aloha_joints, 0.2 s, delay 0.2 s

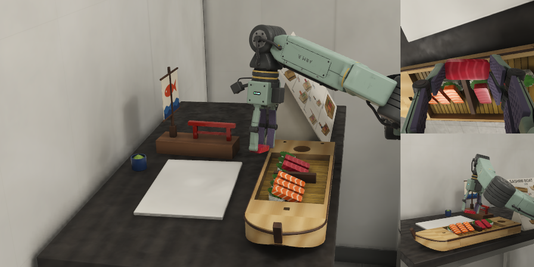R joints -90 111 64 114 72 107 -14, 581 219 124, 6 22 -97, -26 -94 -22, 61. Torso joints 601. Base. Camera 377 1584 652, 23 -91 -34, -97 -23 -5
[-1.566, 1.937, 1.110, 1.993, 1.262, 1.864, -0.252, 0.51, 0.601, 0.000, 0.000, 0.000]

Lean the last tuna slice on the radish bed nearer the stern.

[-1.745, 1.857, 0.911, 2.258, 1.204, 1.756, 0.343, 0.50, 0.600, 0.000, 0.000, 0.000]
